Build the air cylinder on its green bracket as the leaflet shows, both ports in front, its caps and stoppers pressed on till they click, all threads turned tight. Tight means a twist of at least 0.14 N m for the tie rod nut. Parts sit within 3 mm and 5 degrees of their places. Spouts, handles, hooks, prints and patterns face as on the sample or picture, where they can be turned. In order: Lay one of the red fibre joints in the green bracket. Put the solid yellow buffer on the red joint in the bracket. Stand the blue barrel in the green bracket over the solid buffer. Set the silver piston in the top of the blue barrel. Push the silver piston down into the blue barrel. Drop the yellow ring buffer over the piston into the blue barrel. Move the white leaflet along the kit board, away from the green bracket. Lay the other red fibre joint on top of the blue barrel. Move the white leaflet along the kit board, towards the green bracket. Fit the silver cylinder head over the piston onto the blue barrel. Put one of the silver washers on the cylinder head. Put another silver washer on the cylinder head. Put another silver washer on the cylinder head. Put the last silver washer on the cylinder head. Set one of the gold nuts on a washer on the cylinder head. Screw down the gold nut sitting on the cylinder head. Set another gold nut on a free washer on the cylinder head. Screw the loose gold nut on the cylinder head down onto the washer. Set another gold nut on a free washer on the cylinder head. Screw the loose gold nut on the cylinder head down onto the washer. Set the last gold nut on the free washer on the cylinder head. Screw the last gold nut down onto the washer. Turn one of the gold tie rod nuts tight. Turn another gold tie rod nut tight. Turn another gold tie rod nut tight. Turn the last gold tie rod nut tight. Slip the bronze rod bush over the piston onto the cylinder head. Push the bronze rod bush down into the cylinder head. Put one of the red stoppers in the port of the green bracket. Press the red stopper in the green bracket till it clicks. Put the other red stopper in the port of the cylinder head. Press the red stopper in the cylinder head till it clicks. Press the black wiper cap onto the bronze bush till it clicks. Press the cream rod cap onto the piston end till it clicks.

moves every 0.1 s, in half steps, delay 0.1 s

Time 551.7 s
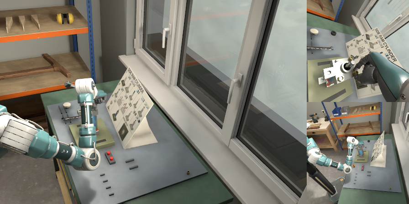C534 R441730571501600503531496595000t510538625i521558626m507545570r490541562l478541556e441742491

Rt509513496
Rt508513495
Rt504500500i498501500
Rt504497499i498504499
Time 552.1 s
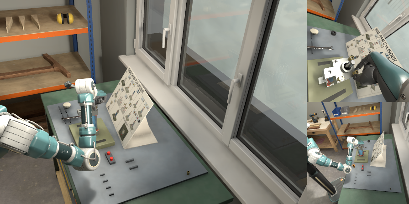C534 R441730571501600503531496595001t514537625i517559626m507545570r490541562l478541556e441742491

Rt502496499i498505499
Rt498497500i501503500
Rt493499500i506501500
Rt489503500i510497500
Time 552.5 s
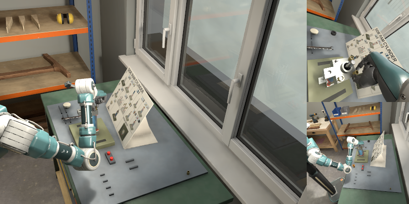C534 R441730571501600503531496595007t515532624i516564626m507545570r490541562l478541556e441742491

Rt490506500i510495500
Rt495507500i505494500
Rt503509499i499491498
Rt509512498i495488497
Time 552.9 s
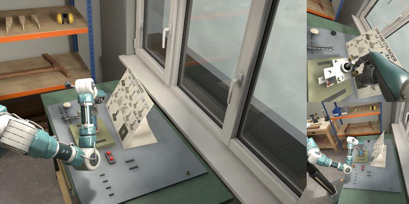C534 R441730571501600503531496595000t504538624i527558625m507545570r490541562l478541556e441742491

Rt510511498i495488497
Rt510507499i496492498
Ri496492497
Rt510508498i496492496
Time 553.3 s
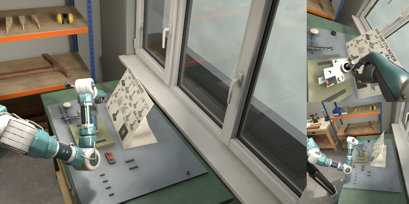C534 R441730571501600504531496595000t508540625i524556626m507545570r490541562l478541556e441742491

Rt510509497
Rt510510496i497490496
R497500499t510511496i497489496
Rt510512495
